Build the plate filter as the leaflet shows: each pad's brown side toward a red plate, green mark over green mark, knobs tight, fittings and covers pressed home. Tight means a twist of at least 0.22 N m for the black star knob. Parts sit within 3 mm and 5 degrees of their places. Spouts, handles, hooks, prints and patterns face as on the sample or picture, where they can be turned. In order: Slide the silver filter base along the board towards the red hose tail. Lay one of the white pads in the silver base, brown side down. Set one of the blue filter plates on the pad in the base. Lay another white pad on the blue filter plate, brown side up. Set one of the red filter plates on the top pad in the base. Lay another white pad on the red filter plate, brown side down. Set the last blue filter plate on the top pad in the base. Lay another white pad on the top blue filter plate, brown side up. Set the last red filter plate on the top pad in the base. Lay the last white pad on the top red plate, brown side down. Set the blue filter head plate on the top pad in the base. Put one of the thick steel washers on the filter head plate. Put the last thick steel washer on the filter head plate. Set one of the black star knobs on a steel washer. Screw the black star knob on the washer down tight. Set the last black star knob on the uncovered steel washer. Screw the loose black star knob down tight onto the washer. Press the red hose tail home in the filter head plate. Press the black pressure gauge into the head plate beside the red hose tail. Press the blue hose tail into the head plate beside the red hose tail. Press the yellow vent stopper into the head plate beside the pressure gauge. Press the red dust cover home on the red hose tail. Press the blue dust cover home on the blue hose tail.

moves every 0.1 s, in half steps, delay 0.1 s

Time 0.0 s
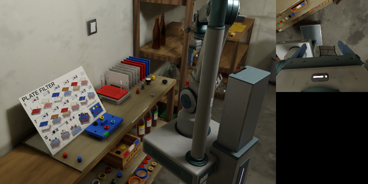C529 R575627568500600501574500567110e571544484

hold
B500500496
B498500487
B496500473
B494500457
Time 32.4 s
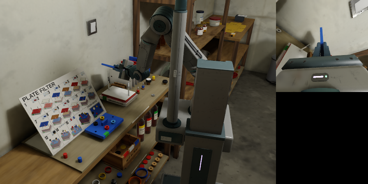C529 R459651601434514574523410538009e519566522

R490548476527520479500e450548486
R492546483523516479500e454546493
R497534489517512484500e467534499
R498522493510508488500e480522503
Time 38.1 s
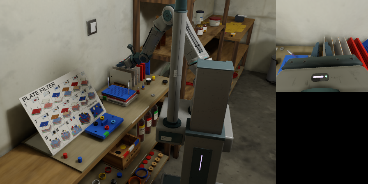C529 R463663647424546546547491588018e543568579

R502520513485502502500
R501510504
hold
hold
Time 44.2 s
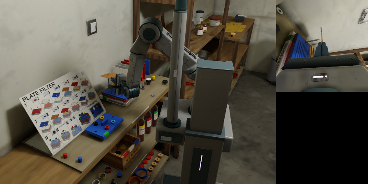C529 R457664595448509585510402517003e510575532

R501518504
R501526504
R499530502
R501542498
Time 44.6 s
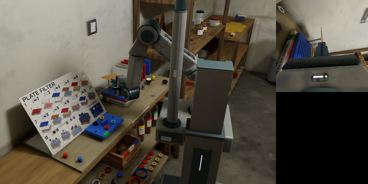C529 R457668596449509585510402517003e507578533

R501556498
R500566500
R500566500
R500550500
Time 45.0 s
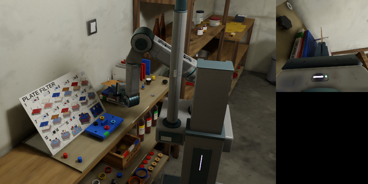C529 R457680596449509585510402517003e500589534

R502534499
R500516500
R500506500500500500510
hold
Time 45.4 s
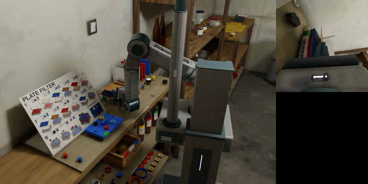C529 R457685596449509585510402517013e497593534

hold
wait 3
R502496486
R501494473
R501492459
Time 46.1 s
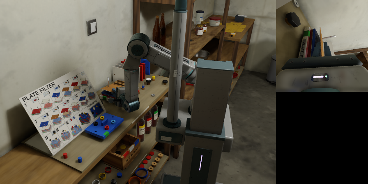C529 R457685594449509585510402517013e498593533

R502488457498500501500
R507478467495496505500
R515464485491494510500
R524448505483490516500
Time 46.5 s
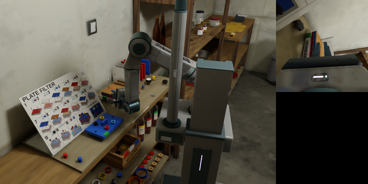C529 R458681587447510584511403519013e501587530

R529438515477488521500
R534436528473486523500
R532444540470486525500
R529452552468486524500
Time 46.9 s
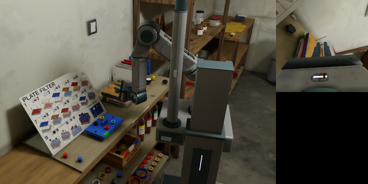C529 R464670591438515577522409536013e513573538

R527458560468486524509
R526462568469486522500
R529466575467488522500
R528470583465488519500
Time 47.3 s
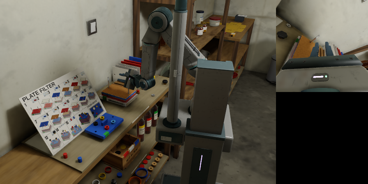C529 R469661603429520567531424557022e527563551

R527472589463490519500e568474553
R524476596462492516500e562482551
R523480602462494516500e557492554
R523486609463494512500e552500558
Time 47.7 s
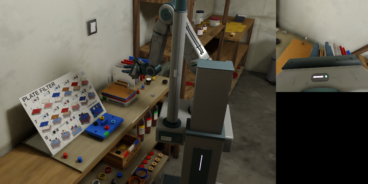C529 R474656622422527557536445575022e540559562

R524492611464496510500e544508558
R524496613464500509500
R522502612467502507500
R521508614467504505500
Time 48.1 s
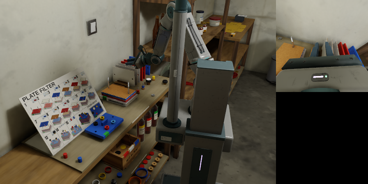C529 R479654644419534548538467587022e548562574

R520514614470506504500
R517520615472510502500
R514528612473512501500e503550561
R508538596475512501500
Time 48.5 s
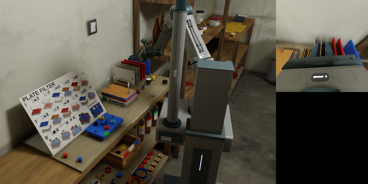C529 R482657668421542544543486589022e551571587

R503546578477512500500
R500542550484510499500
R498528529490506499500
R499514510
